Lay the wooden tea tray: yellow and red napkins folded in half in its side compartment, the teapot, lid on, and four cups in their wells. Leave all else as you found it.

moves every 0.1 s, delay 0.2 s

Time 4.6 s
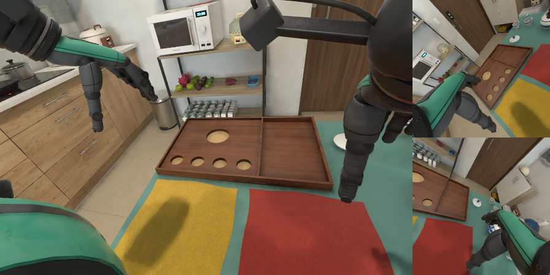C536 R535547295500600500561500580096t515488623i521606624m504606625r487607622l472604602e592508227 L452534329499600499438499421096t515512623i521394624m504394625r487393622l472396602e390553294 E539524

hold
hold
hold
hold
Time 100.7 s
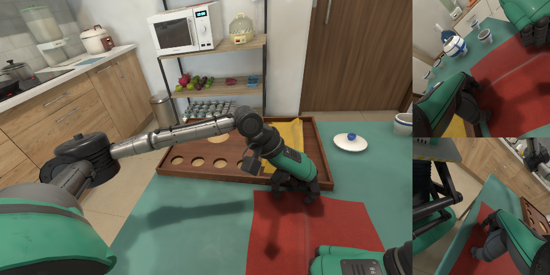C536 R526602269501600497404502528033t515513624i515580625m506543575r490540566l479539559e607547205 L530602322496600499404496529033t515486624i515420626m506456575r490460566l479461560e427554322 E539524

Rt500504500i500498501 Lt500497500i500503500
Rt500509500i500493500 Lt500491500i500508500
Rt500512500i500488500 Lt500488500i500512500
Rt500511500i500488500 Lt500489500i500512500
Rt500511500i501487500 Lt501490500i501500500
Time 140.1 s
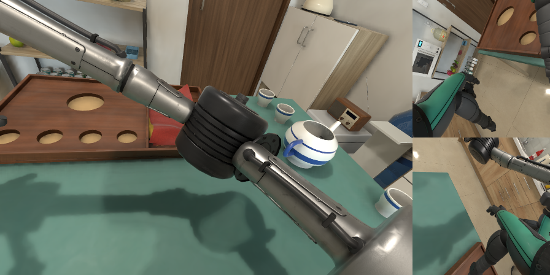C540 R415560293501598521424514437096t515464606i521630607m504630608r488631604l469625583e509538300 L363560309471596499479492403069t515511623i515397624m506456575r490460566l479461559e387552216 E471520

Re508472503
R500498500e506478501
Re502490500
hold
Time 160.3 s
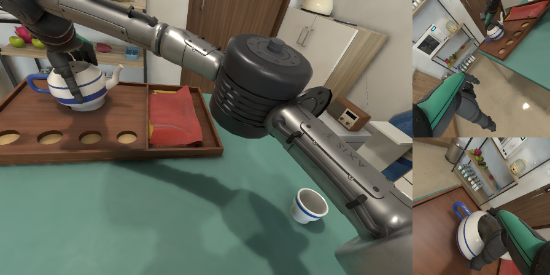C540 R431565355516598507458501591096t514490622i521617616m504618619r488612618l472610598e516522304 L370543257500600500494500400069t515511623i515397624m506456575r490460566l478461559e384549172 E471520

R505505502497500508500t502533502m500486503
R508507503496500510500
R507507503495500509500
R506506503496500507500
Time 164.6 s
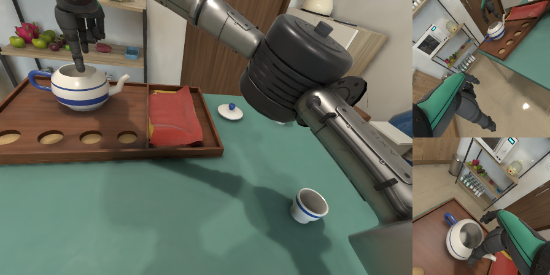C540 R437547358499600499457501590084t515496624i523593625m506598625r490540566l478539560e525517307 L370543257500600500494500400069t515511623i515397624m506456575r490460566l479461559e384549172 E471520

R556503521500495500500i500487500m500488500e552506510
R558503520500495500500t500501498i500488500m500488500e551505506
R559503519500495499500t500507499i500495500m500489500e551507501
R560503517500495499500t500512500i500495500m500495500e548507498
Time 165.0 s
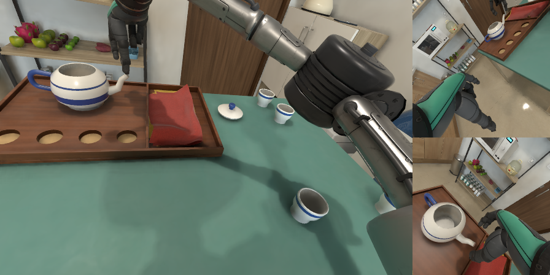C540 R457548366499600499451500587061t515504625i523579625m506582625r490540566l478539560e544520312 L370543257500600500494500400069t515511623i515397624m506456575r490460566l479461559e384548172 E471520

R560504514500495500500t500512500m500496500
R560503512500495500500t500503500i500498500
R561503511500495499500t500513498i499492499m500491498r500501498l501501498
R561503509500495499500t500503500i501500500m500499500r500501500l501500500
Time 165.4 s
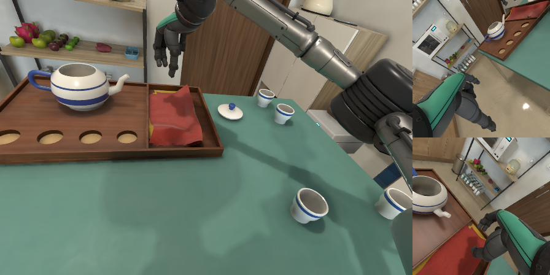C540 R482550373499600500445500584043t515516624i523573625m506574625r490540566l478539560e565523312 L370543257500600500494500400069t515511623i515397624m506456575r490460566l479461559e384548172 E471520

R562504507500496500500t500508499i500497499m500498499l500500499e540505484
R561504505500496500500t500498501i501504501m500504501r500500501l500500501e539504481
R561504504500495499500e535504480
R554510502499495499500
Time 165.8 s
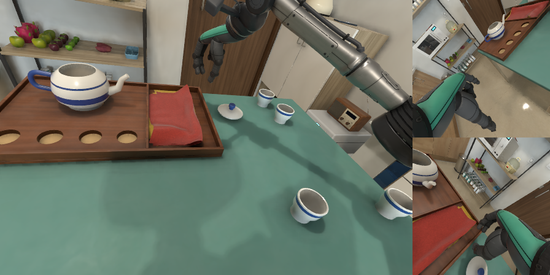C540 R508552377500600500440500580033t515523624i524570625m506570624r490541566l479539559e583527306 L370543257500600500494500400069t515511623i515397624m506456575r490460566l479461559e384548172 E471520

R543520501499497500500i500501500
R528528501500498500500
R513528501
R503520500
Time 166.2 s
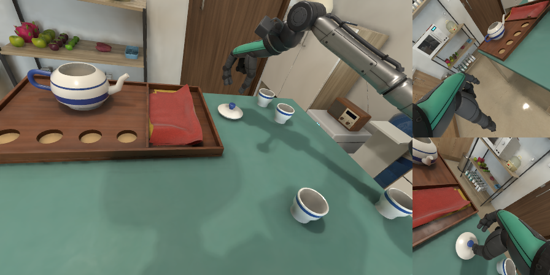C540 R529558378500600500435500576037t515520624i524573626m506573625r490541566l479539560e596529298 L370543257500600500494500400069t515511623i515397624m506456575r490460566l479461559e384548172 E471520

R500510500
hold
hold
hold
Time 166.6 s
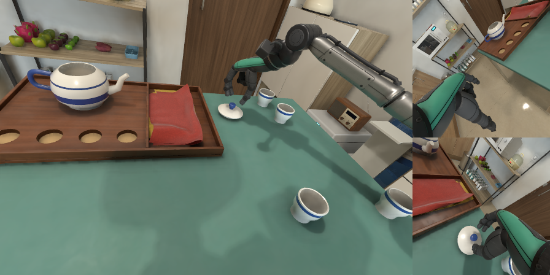C540 R530565378500600500434500576038t515520624i524573626m506573625r490541566l479539560e599531296 L370543257500600500494500400069t515511623i515397624m506456575r490460566l479461559e384548172 E471520

R499507501
R498515502
R499519501
R500518500
R500510500
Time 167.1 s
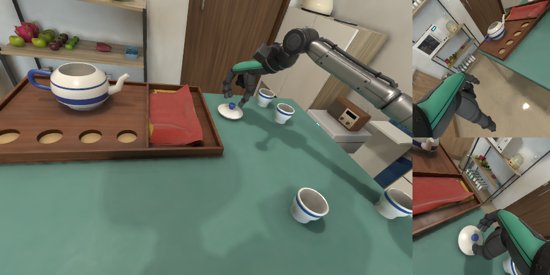C540 R530568379500600500434500576038t515520624i524573626m506573625r490541566l479539560e599532296 L370543257500600500494500400069t515511623i515397624m506456575r490460566l479461559e384548172 E471520

R500504500
hold
hold
hold
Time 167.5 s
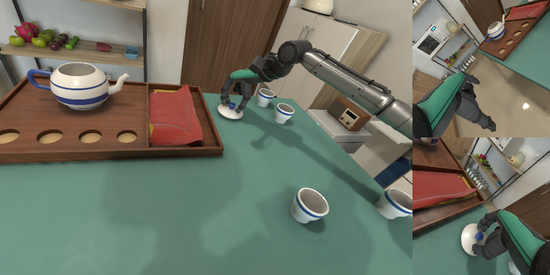C540 R530573379500600500435500576038t515520624i524573626m506573625r490541566l479539560e599533296 L370543257500600500494500400069t515511623i515397624m506456575r490460566l479461559e384548172 E471520

Rt500505500i500495500m500496500
Ri500494500m500495500
Rt500505500i500494500m500495500
Rt500505500i500494500m500495500
Ri500494500m500495500
Rt500504500i500494500m500495500
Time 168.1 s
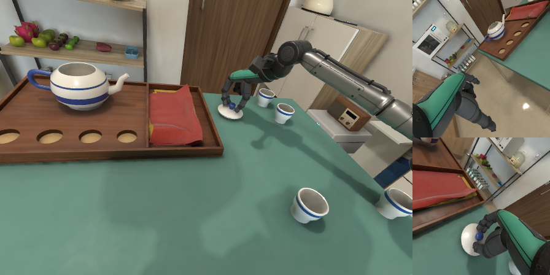C540 R530573379500600500435500576028t515525624i524568626m506568625r490541566l479539560e599533296 L370543257500600500494500400069t515511623i515397624m506456575r490460566l479461559e384548172 E471520

Rt500504500i500494500m500495500
Rt500505500i500494500m500495500
Rt499500500i500498500m500495500
Rt500502500i499497499m500499500
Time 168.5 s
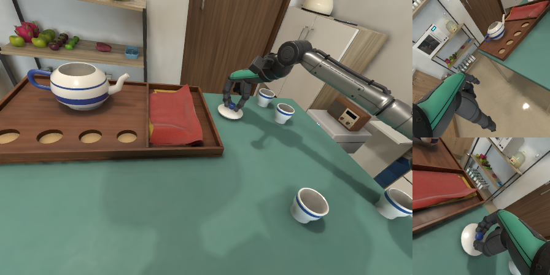C540 R530573379500600500435500576017t515529625i524561626m506562625r490541566l479539560e599533296 L370543257500600500494500400069t515511623i515397624m506456575r490460566l479461559e384548172 E471520

Rt500508498i499494498m500498499r500500499l500500499
Rt501516495i498492497m500495497r500500497l500500497
Rt502520493i498490496m499493496l501500497
Rr500500497
Rm499493497r500500497l501501498
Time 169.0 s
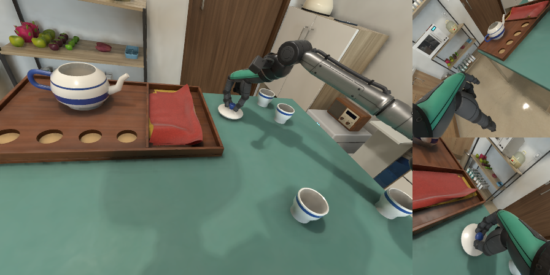C540 R530573379500600500435500576014t515531625i524559626m506560625r490541565l478539559e599533296 L370543257500600500494500400069t515511623i515397624m506456575r490460566l479461559e384548172 E471520

Rt502517495l501500498
Ri498489497r500500497l500500498
Rl500500498
Rr500501497l500500498
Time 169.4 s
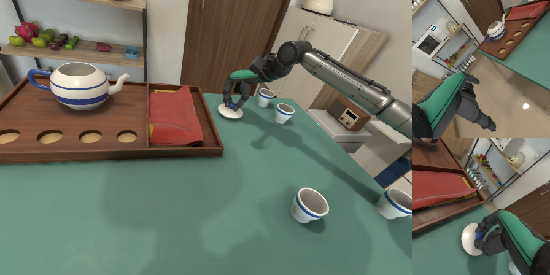C540 R530573379500600500435500576013t515532624i524559626m505560625r490541561l479540555e599533296 L370543257500600500494500400069t515511623i515397624m506456575r490460566l479461559e384548172 E471520

hold
R500497499r500501498l500501498
R500488499
R500476500r500501498
